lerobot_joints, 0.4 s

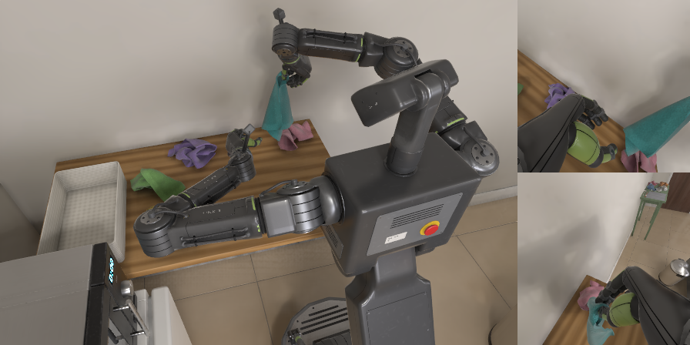R joints 117 -8 -90 62 80 -110 164, 544 66 1242, 51 25 -82, 7 -97 -25, 0, tips 9 38 125, 21 52 126, 4 54 128, -13 47 122, -28 49 110. L joints 53 80 -68 139 6 -47 153, 471 212 1088, 56 -72 -41, -79 -61 0, 40, tips 15 -19 124, 21 -75 125, 4 -75 125, -13 -74 122, -28 -76 109. Torso joints 467. Base. Camera -444 442 1863, 68 -19 -71, -29 -95 -3
{"right_j1.pos": 117.3, "right_j2.pos": -8.4, "right_j3.pos": -90.0, "right_j4.pos": 61.7, "right_j5.pos": 80.3, "right_j6.pos": -110.3, "right_j7.pos": 163.5, "right_grip.pos": 0, "right_thumb_x.pos": 9.1, "right_thumb_y.pos": 38.0, "right_thumb_z.pos": 124.6, "right_index_x.pos": 20.9, "right_index_y.pos": 52.1, "right_index_z.pos": 125.8, "right_middle_x.pos": 4.4, "right_middle_y.pos": 54.5, "right_middle_z.pos": 127.8, "right_ring_x.pos": -12.6, "right_ring_y.pos": 47.3, "right_ring_z.pos": 121.9, "right_little_x.pos": -27.7, "right_little_y.pos": 48.9, "right_little_z.pos": 109.5, "left_j1.pos": 53.1, "left_j2.pos": 79.7, "left_j3.pos": -68.4, "left_j4.pos": 138.7, "left_j5.pos": 6.1, "left_j6.pos": -46.9, "left_j7.pos": 153.4, "left_grip.pos": 42, "left_thumb_x.pos": 15.2, "left_thumb_y.pos": -19.3, "left_thumb_z.pos": 124.2, "left_index_x.pos": 20.8, "left_index_y.pos": -74.5, "left_index_z.pos": 125.1, "left_middle_x.pos": 4.1, "left_middle_y.pos": -74.5, "left_middle_z.pos": 125.0, "left_ring_x.pos": -12.6, "left_ring_y.pos": -74.1, "left_ring_z.pos": 121.9, "left_little_x.pos": -27.9, "left_little_y.pos": -76.1, "left_little_z.pos": 109.3, "t1.pos": 467.3, "forward.pos": 0.0, "left.pos": 0.0, "turn_left.pos": 0.0}

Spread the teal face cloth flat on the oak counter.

{"right_j1.pos": 117.3, "right_j2.pos": -8.5, "right_j3.pos": -90.0, "right_j4.pos": 61.7, "right_j5.pos": 80.4, "right_j6.pos": -110.3, "right_j7.pos": 163.6, "right_grip.pos": 0, "right_thumb_x.pos": 17.8, "right_thumb_y.pos": 62.4, "right_thumb_z.pos": 115.6, "right_index_x.pos": 19.9, "right_index_y.pos": 40.9, "right_index_z.pos": 121.3, "right_middle_x.pos": 4.8, "right_middle_y.pos": 43.2, "right_middle_z.pos": 122.6, "right_ring_x.pos": -12.6, "right_ring_y.pos": 47.2, "right_ring_z.pos": 121.9, "right_little_x.pos": -27.6, "right_little_y.pos": 48.9, "right_little_z.pos": 109.5, "left_j1.pos": 52.6, "left_j2.pos": 70.9, "left_j3.pos": -68.1, "left_j4.pos": 141.4, "left_j5.pos": 2.9, "left_j6.pos": -62.4, "left_j7.pos": 155.0, "left_grip.pos": 21, "left_thumb_x.pos": 16.3, "left_thumb_y.pos": -35.2, "left_thumb_z.pos": 121.4, "left_index_x.pos": 20.8, "left_index_y.pos": -65.9, "left_index_z.pos": 124.1, "left_middle_x.pos": 4.1, "left_middle_y.pos": -69.7, "left_middle_z.pos": 124.0, "left_ring_x.pos": -12.6, "left_ring_y.pos": -73.8, "left_ring_z.pos": 121.8, "left_little_x.pos": -27.9, "left_little_y.pos": -75.5, "left_little_z.pos": 109.3, "t1.pos": 467.4, "forward.pos": -0.1, "left.pos": 0.0, "turn_left.pos": 0.0}
